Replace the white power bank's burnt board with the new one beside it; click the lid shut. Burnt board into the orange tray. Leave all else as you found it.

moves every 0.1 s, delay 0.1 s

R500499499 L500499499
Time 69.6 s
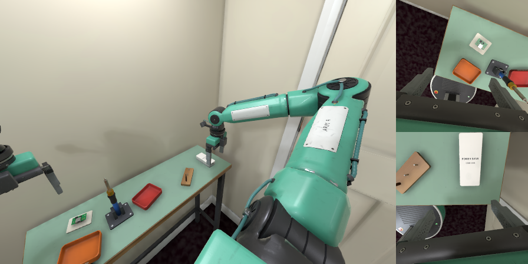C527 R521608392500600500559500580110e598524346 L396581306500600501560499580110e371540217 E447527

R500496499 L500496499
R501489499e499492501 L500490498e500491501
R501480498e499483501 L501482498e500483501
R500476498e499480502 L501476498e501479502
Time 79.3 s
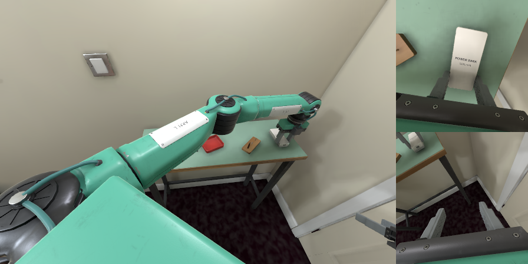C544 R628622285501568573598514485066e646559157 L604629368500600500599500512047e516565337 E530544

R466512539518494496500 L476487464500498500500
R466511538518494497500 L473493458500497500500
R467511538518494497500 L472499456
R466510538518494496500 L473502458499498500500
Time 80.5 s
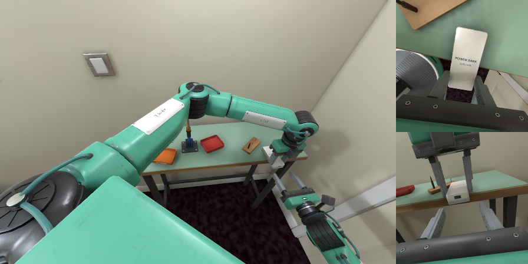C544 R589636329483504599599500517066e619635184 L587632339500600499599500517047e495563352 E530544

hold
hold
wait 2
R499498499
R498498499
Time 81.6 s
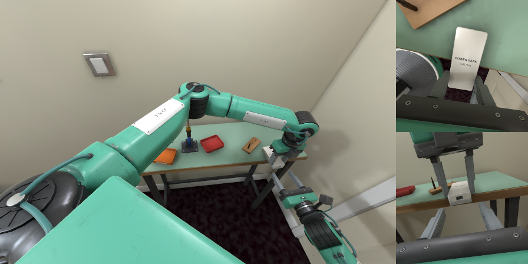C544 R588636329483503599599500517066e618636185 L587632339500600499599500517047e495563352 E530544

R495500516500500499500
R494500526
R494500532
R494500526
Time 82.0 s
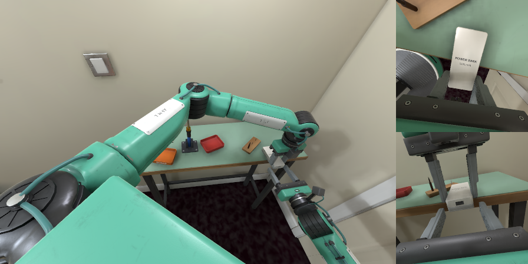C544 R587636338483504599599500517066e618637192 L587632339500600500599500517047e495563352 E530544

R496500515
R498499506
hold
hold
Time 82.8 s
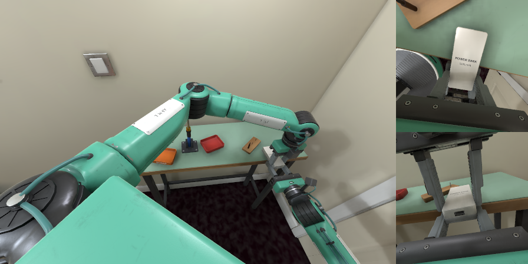C544 R585636344483504599599500517048e617639200 L587632339500600500599500517047e495563352 E530544

L499498500
L499496500
L499492500
L499487500
L500482501
L504477506
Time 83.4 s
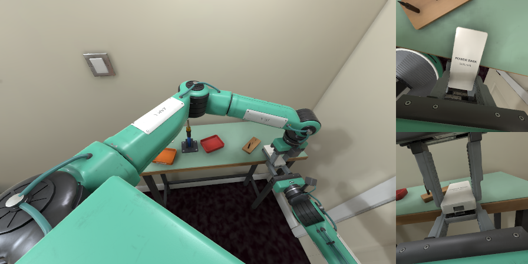C544 R586636344483504599599500517048e618638200 L587628339500600500599500517047e495562352 E530544

L509477514
L519487525500502500500
L526502534500503500500
L529512537501503500500
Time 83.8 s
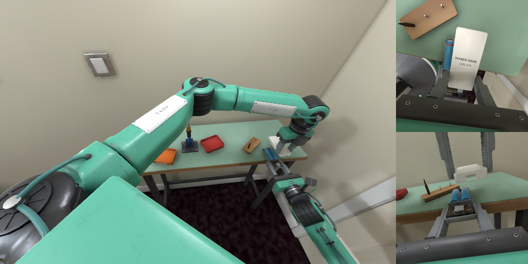C544 R586636344483504599599500517048e618639200 L594621348500600499599500515047e499558350 E530544

L528517535
L519521525501502499500
L509523514
L503517506
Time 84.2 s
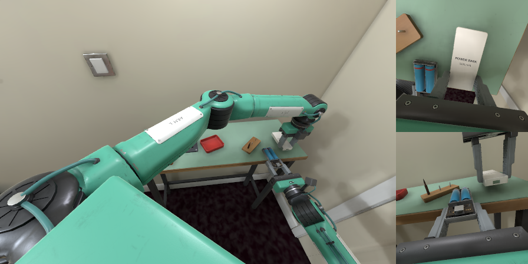C544 R585636344483504599599500517048e617638200 L604630361500600499599500512047e512564341 E530544

L500510501
hold
hold
L498499500
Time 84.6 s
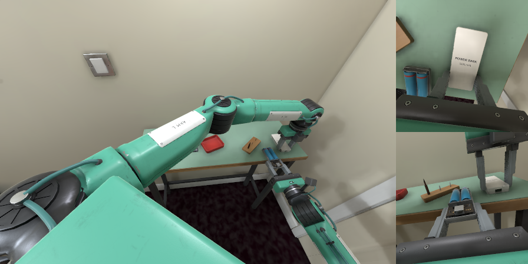C544 R585636344483504599599500517048e617639200 L604634362500600500599500512047e514567338 E530544

hold
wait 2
L498499499500500500513
hold
hold
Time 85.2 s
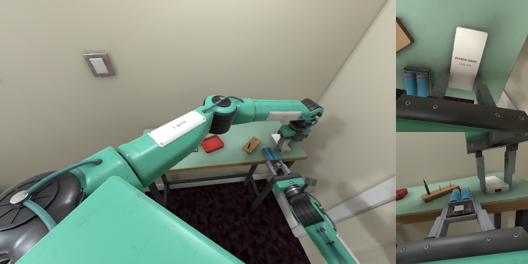C544 R585636344483504599599500517048e617639200 L604634362500600500599500512048e514567338 E530544

hold
L499496499
L499490499
L495482494
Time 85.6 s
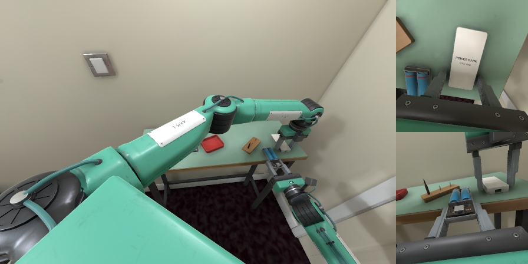C544 R585636344483504599599500517048e617638200 L604633362500600500599500512060e514567338 E530544

L488475486500499500500
L480476475500498500500
L473484465500498500500
L470493461500498500487e472490520
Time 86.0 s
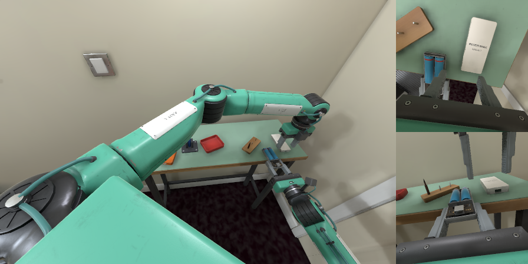C544 R585636344483504599599500517048e617638200 L599624354500600500599500514060e507561345 E530544

L470498463500498500500
L476500469499498500500
L484503480
L492503489
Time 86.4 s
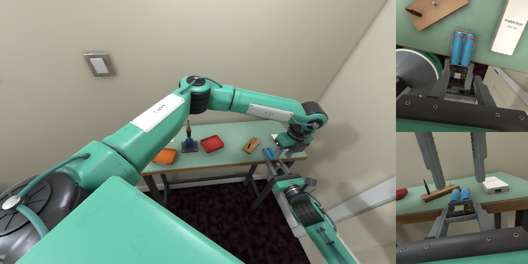C544 R586636344483504599599500517048e618638200 L588623339501600500599499516047e496558352 E530544

hold
L498500499
hold
hold
hold
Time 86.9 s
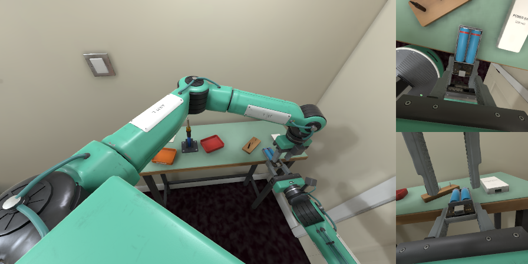C544 R585636344483504599599500517048e617638200 L587624337500600500599500516047e495558352 E530544

L499503500
L499509500
L499516500
L499519500
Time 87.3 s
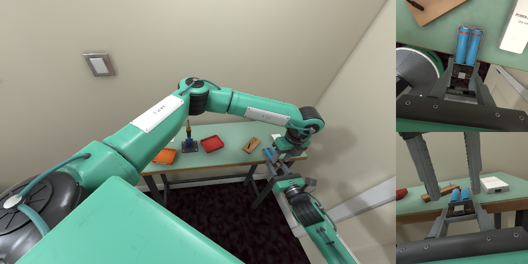C544 R586636344483504599599500517048e617638200 L587627338500600500599500516047e495559352 E530544

L499514500
L499508499
L499503499
hold
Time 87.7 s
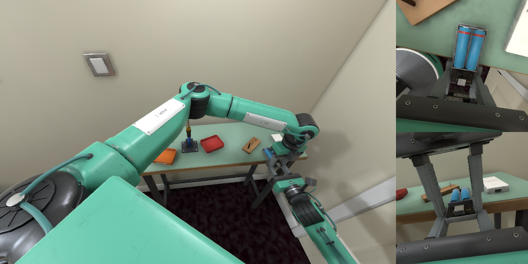C544 R586637344483504599599500517048e617638200 L587633338500600500599500516047e495563352 E530544

L499500500500500500491
hold
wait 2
L498499500500500500497
L498493500
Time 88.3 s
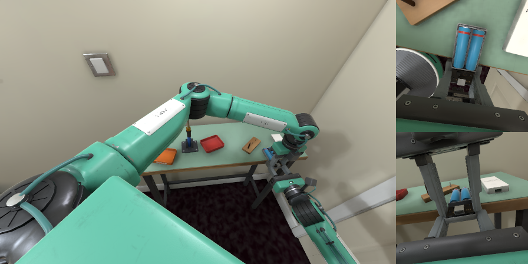C544 R585637344483503599599500517048e617639200 L587633338500600500599500516040e496563352 E530544

L497486500
L488476500500501500500
L477473500500502501500
L480482501500502500500
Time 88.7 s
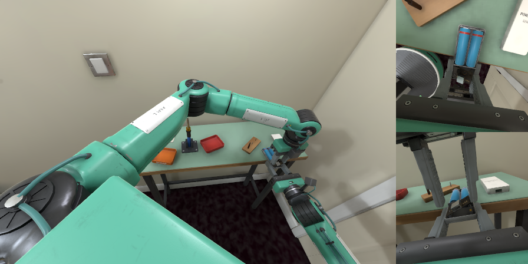C544 R585636344483503599599500517048e617639200 L585627338500600500599500516038e493560353 E530544

L492493500500501500500
L499499499
L499499499500499500500
L499499500500485500500
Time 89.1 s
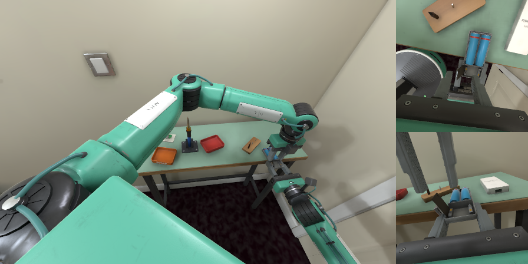C544 R586636344483504599599500517048e617638200 L581623338500600500599500514037e489557355 E530544

L499499500500466500500
L499499500500454500500
L499499500501448500500
L498499500501446500500
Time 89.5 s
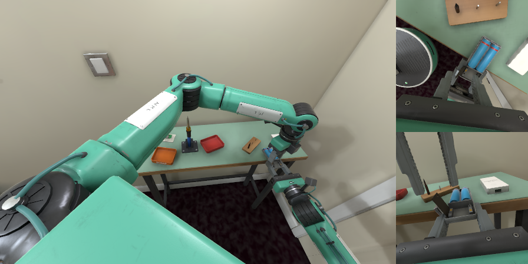C544 R586636344483504599599500517048e617638200 L581623338500600499584500555037e489557355 E530544

L498499499500446500500
L499499499500447500500
L499499500501448500500
L499499500501464504500
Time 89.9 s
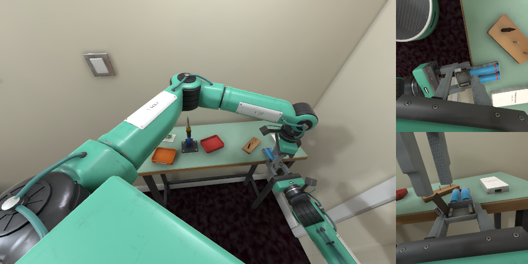C544 R586636344483504599599500517048e617638200 L581623338500600499517501599037e489557355 E530544

L499500499499485510500
L500500498498497514500
L500500498498500517500
L500500499498500517500
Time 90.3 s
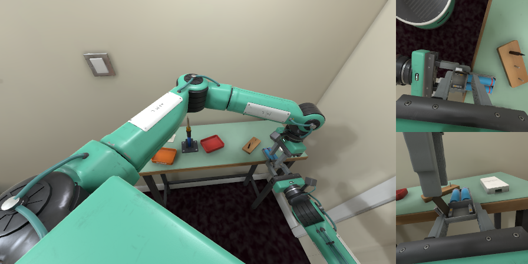C544 R585636344483504599599500517048e617638200 L581623338487599497484500599037e496556352 E530544

L500500499498501515500
L499499499499501509500
L498499499500500503500
hold
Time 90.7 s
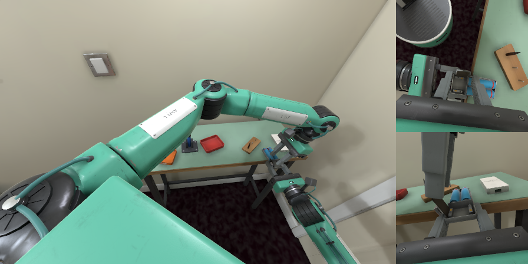C544 R585636344483504599599500517048e617639200 L581624337466594495484500599037e507558345 E530544

hold
L498503500
L496507499
L494511499
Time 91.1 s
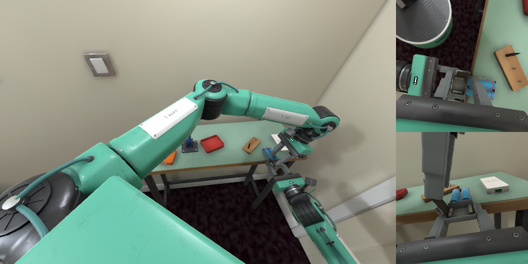C544 R585636344483504599599500517048e617638200 L581624337466594495484500599037e507558345 E530544

L494513499
L495511499
L496506499
hold
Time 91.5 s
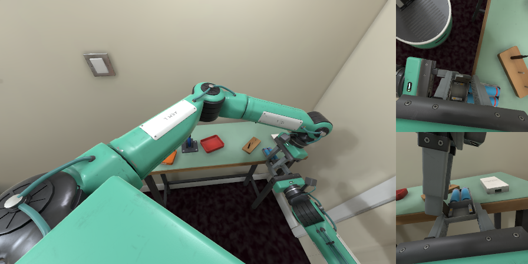C544 R585636344483504599599500517048e617638200 L579630337466594495484500599037e506561346 E530544

hold
L499499500500500500485
hold
hold
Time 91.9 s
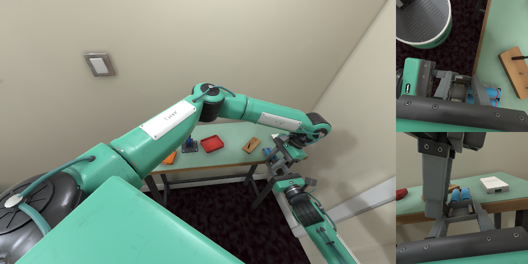C544 R585636344483504599599500517048e617638200 L578630337466594495484500599028e505561346 E530544

hold
L498498500
L498494500500500500495
L497488501
L495481509
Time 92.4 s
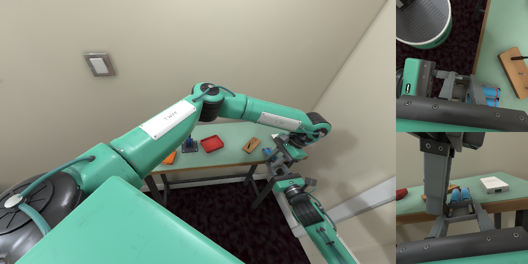C544 R585636344483504599599500517048e617638200 L578630337466594495484500599027e505560346 E530544

L491476519
L480475524499502498500
L468478521498505497500
L455486511497507496500
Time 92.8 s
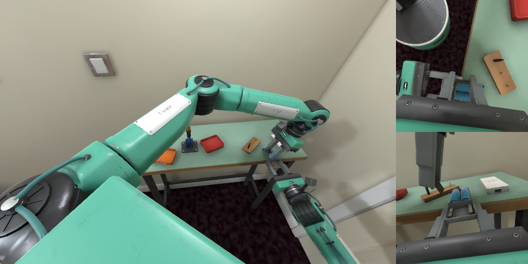C544 R585636344483504599599500517048e617639200 L574620344467594495486501599027e499555350 E530544

L448493499497509496500e448492523
L446498493496510496500e445496520
L447500491496510496500e446500516
L447501490496509495500e443503513
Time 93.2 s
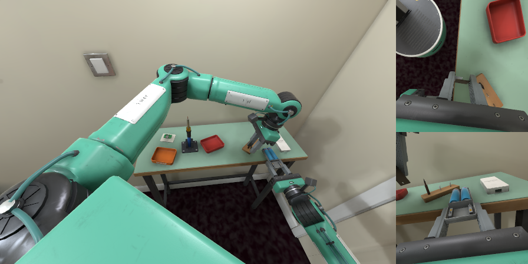C544 R586637344483504599599500517048e617639200 L553617346473596495499505600027e476552360 E530544

L446502490496509495500e443502509
L446502490496510496500
L446501490496510496500
L447501491496510495500
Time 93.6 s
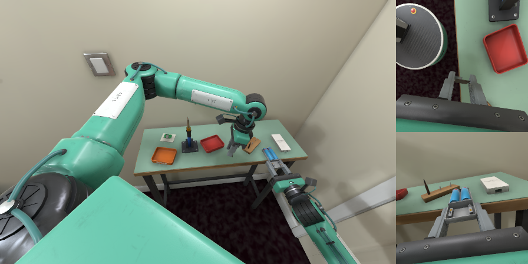C544 R586636344483504599599500517048e618638200 L530618341479598493514510599027e451552364 E530544

L447501491495511494500
L446501492495512494500
L446501493495512494500
L447502494495513494500
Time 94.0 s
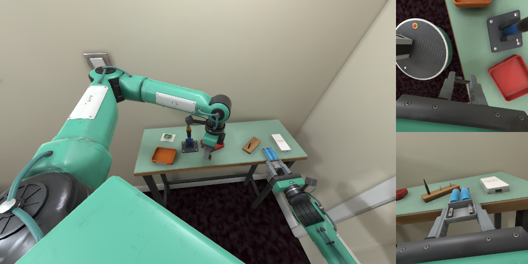C544 R586636344483504599599500517048e618638200 L506618338487599490532513594027e423554360 E530544

L449501495495515493500
L453501497494516492500e439503467
L457501499494516492500e446503466
L463500502494516492500e456505466
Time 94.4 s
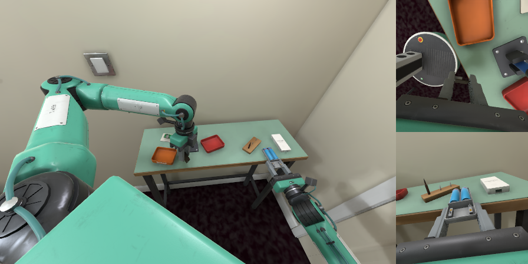C544 R586636344483504599599500517048e618638200 L484619336496599485553515583027e394557348 E530544

L468501503494516493500e465503471
L475501506494516492500
L482500508494516492500
L488500510494516492500
